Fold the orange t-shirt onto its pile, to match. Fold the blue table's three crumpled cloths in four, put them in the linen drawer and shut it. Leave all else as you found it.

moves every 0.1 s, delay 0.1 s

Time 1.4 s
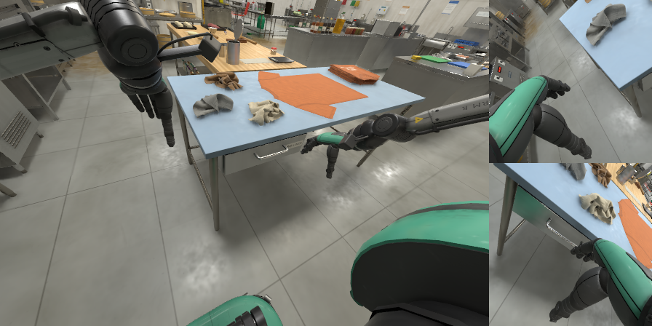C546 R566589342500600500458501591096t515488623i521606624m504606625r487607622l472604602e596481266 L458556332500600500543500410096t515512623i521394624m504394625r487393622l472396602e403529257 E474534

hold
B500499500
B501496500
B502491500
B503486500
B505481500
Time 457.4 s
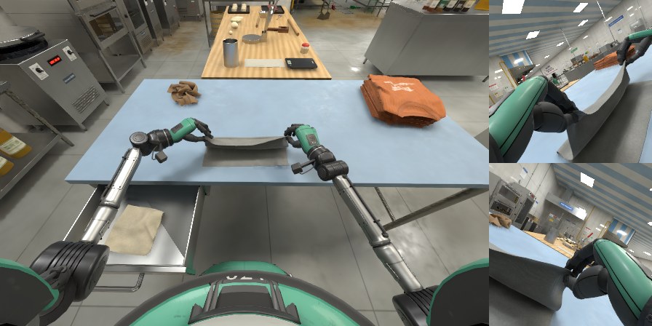C553 R541612364471568567489428568000t516544622i521557625m504555624r487553622l472555609e582599235 L464611364563572529448567447000t514459625i520448626m503451627r487453622l473451609e414595256 E500548

R500510491 L500510491
R500509493 L500509492
R500508494 L500508494
R500506495 L500507495
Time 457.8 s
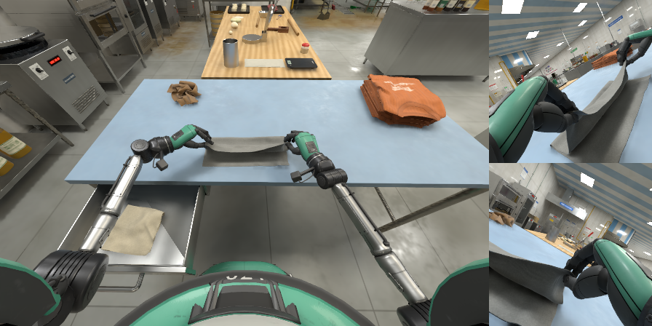C553 R541616361471568567489428568000t516544622i521557625m504555624r487553622l472555609e582599232 L464615360563572529448567447000t514459625i520448626m503451627r487453622l473451609e414596253 E500548

R499505496 L500505496
R499504498 L500503498
R500501499
hold
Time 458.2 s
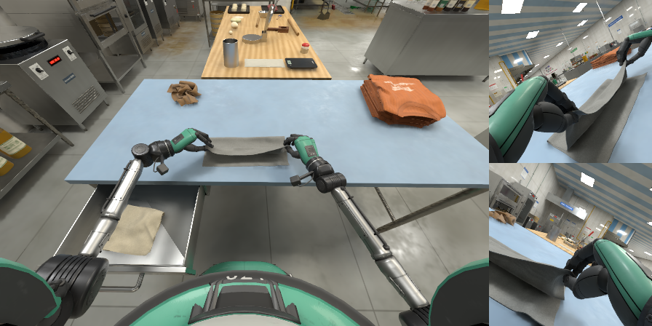C553 R540618359471568567489428568000t516544622i521557625m504555624r487553622l472555609e582599231 L464617359563572529448568447000t514459625i520448626m503451627r487453622l473451609e414596252 E500548

hold
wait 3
R500500499 L500500498
R500501497 L500501496
R500503495 L499503495
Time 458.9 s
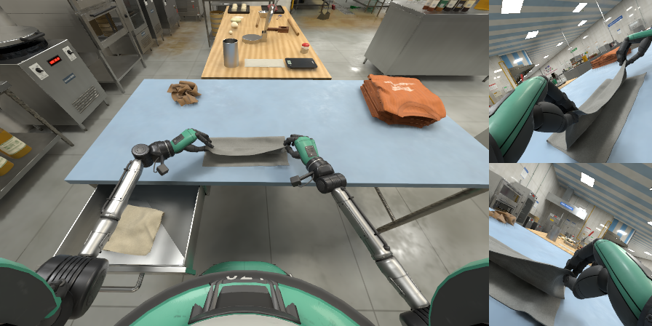C553 R540618359471568567489428569000t516544622i521557625m504555624r487553622l472555609e582599230 L464617358563572529448567447000t514459625i520448626m503451627r487453622l473451609e414597251 E500548

R500503494 L499503494
R500504494 L500504493
R500505493 L500506492
R499507493 L500507493
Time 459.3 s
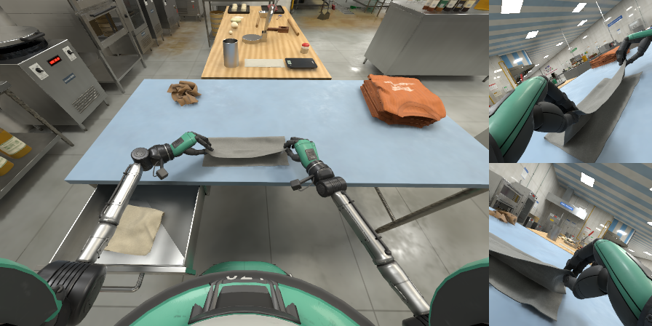C553 R540620356471568567489428568000t516544622i521557625m504555624r487553622l472555609e582599228 L464619356563572529448567447000t514459625i520448626m503451627r487453622l473451609e414597248 E500548

R499507493 L500507493
R500508494 L500507493
R500507494 L500508494e498500494
R500508495 L500508495
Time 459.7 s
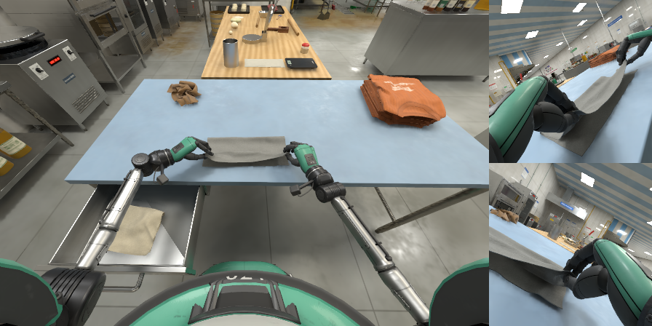C553 R540623354471568567489428568000t516544622i521557625m504555624r487553622l472555609e582599226 L464622353563571530448568447000t514459625i520448626m503451627r487453622l473451609e414598246 E500548

R499508496 L499509495
R499508496 L500508496
R500506497 L500507497
R500505498 L500505498
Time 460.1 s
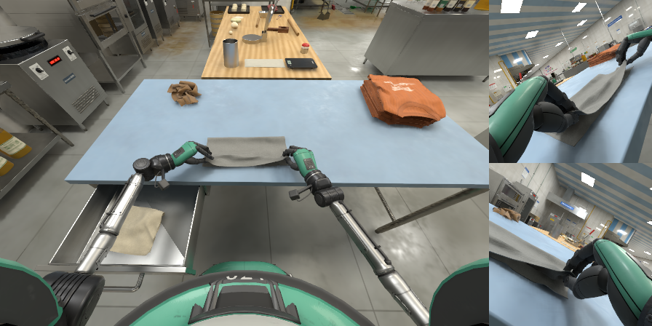C553 R540626352471568567489428569000t516544622i521557625m504555624r487553622l472555609e582599224 L464626351563572529448568447000t514459625i520448626m503451627r487453622l473451609e415599244 E500548

R500503499t501508497i499493498 L500504498
R500501500t500505498i499495499m500499500 L500501500t502486494i500510496m501503497r500498500l499497500
R500499502t500504499 L501499501t502493498i501505498m501501498r500496500l499496500
R499498502t500501500i500497499m499500500r500502500l500502500 L502498502t501504499i501495499m501492499r500490500l500491500
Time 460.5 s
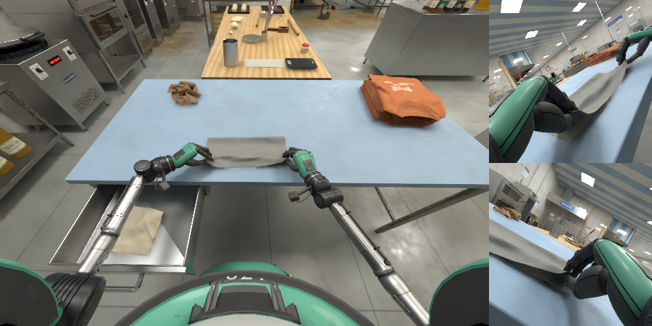C553 R540627352471568567489428568000t516543622i521557625m504556624r487553622l472555609e582599225 L464627351563572529448567447000t514459625i521448626m503450626r487451622l472449609e415599244 E500548

R499498502t500495501i500500499m500503500r500505500l500505500 L502498502t501500500i500500499m501497499r500495500l500496500
R500498502t500489502i500504500m500506501r500508500l500508500 L501498501t501506500i499494499m501492499r500493500l501494500
R500498502t500491502i500503501m500504501r500506500l500506500 L501498501t500504500i500497500m500497500r500497500l500496500
R499498502t500490501i500507501m500506501r500508500l500507500 L502498502t500508500i500492500m500493500r500492500l499491500
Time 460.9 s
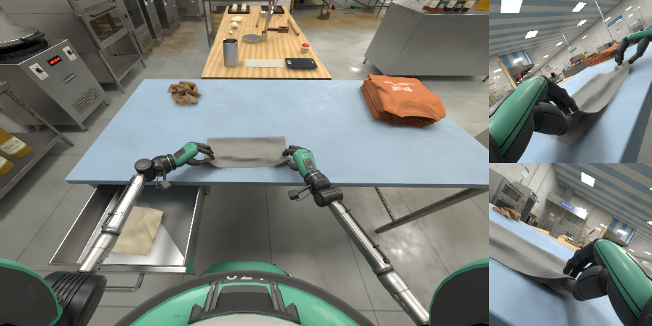C553 R540627353471568567489428569008t515536624i521559625m504560625r487559622l472561609e582599225 L464626352563572529448567447004t515462624i521444625m504443625r487443622l473442609e415599245 E500548

R499497502t500496500i500502500m500502500r500503500l500503500 L502497502t500503500i500498500m500498500r500497500l500496500
R500497502t500493500i500506500m500506500r500506500l500507500 Lt500507500i500493500m500494500r500493500l500493500
R500497502l500505500 L501498501t500507500i500493500m500493500r500493500l500493500
R501498500r500504500 L499499500l500494500
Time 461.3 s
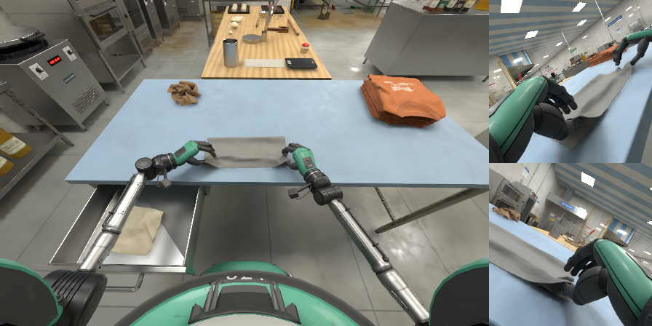C553 R540626354471568567489428569024t515527624i521566625m504566625r487566622l472569609e582599226 L465625352563572529448567447020t515471624i521436625m504436625r487435622l473433609e415599245 E500548

R503499498t500499500 L497499498
R505500496 L495500497
R506500496 L494500496
R507500495 L493499496
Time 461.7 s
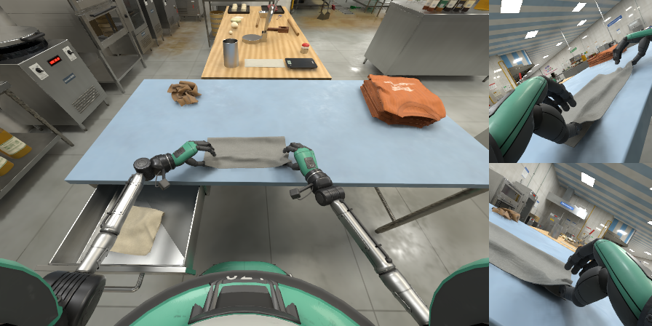C553 R541625353471568567489428569026t515526624i521567626m504567626r487568622l472570609e583598225 L463625351563572529448567447026t515474624i521433625m504433625r487432622l473430609e414598244 E500548

R508499495 L493499495
R508499494 L492499495
R507499494 L492499495
R507499494 L492499495
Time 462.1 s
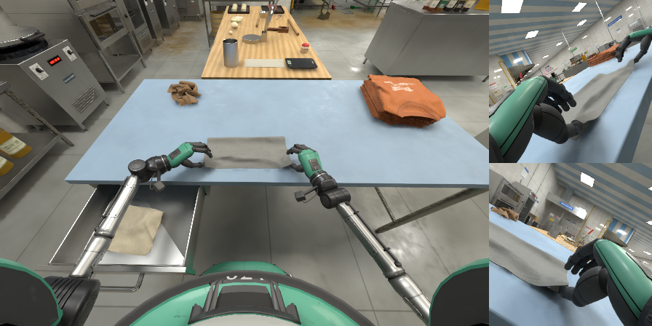C553 R544625350471568567489428568026t515526624i521567626m504567626r487568622l472570609e586597223 L460625349563572529448567447026t515474624i521433625m504433625r487432622l473430609e413598242 E500548

R507499495 L492499495
R507498496 L493499495
R507498496 L494499496
R506499496 L495499497
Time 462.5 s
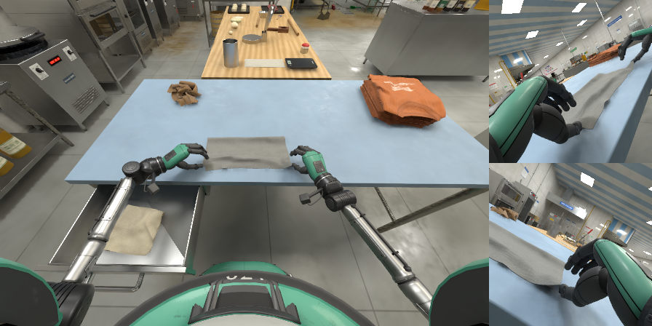C553 R547625348471568567489428569026t515526624i521567626m504567626r487568622l472570609e588595221 L457625348563572529448567447026t515474624i521433625m504433625r487432622l473430609e412598241 E500548

R504499497 L495499497
R502499498
hold
hold
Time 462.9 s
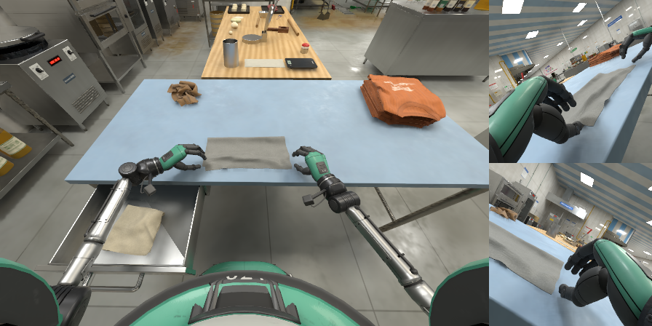C553 R549624347471568567489428568026t515526624i521567626m504567626r487568622l472570609e590594220 L455624347563572529448568447026t515474624i521433625m504433625r487432622l473430609e411598240 E500548

hold
R501499500 L501497501499500501500
R502498499 L501494501499501502500t500502500i500499500m500498500r500499500l500498500
R503497498 L500492502499502503500
R503496497 L500490502499503503500t500503500i500497500m500498500r500498500l500498500
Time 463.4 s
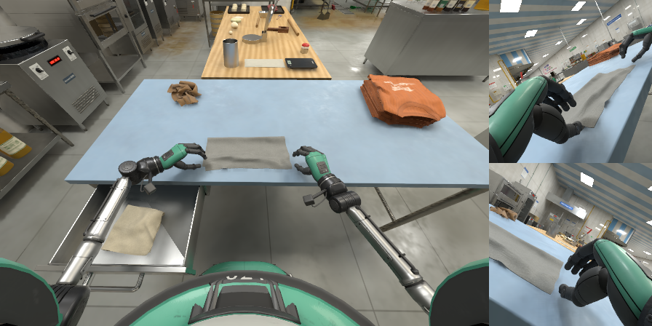C553 R549624347471568567489428569026t515526624i521567626m504567626r487568622l472570609e591594219 L456623347562573528446566447028t515474624i521432625m504432625r487431622l473429609e409597241 E500548

R504494497 L501487503498503503500i500498500r500498500
R505494497t500499500i500501500m500501500l500501500 L502486503498504504500t500503500i500497500m500498500r500497500l500498500
R506493496 L503486504498504505500m500498500l500498500
R506493496r500501500 L504486505498504505500t500502500i500497500m500497500r500497500l500497500
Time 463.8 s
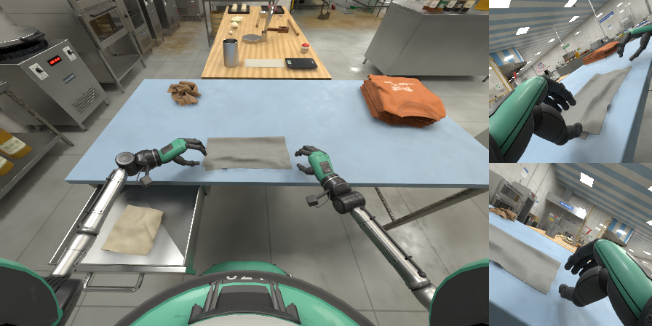C553 R551622346471568567489428569027t515526624i521568626m504568626r487568622l472570609e593592218 L456618348559577523440561449033t515477624i521429625m504429625r487429622l473427609e406594245 E500548

R506492496 L505487505497505505500t500503500m500497500l500497500
R507491496t500499500l500501500 L505489506497505505500i500498500r500498500l500497500
R507491495 L506492506498506506500t501503500i500498500m500497500r500498500l500497500
R508491495i500501500m500501500r500501500 L508494506498506507500i500497500r500497500
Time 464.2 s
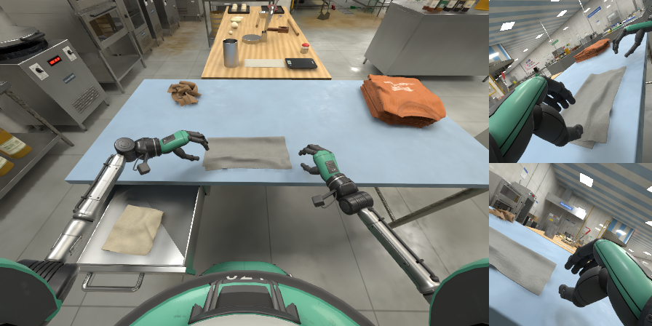C553 R554618344471568567489428569028t515525624i521568626m504568626r487569622l472571609e595590216 L458613350555582516432554451039t514480624i521426625m504426625r487426622l473423609e404591252 E500548

R508490496 L511495507499506508500t500503500m500498500l500498500
R508490496t500499500l500501500 L514496508499506508500i500498500m500498500r500497500l500498500
R509489497 L518497508499507507500t500503500i500498500m500498500l500498500
R509489497501500500500m500501500 L520497509500507507500i500498500m500498500r500498500l500498500
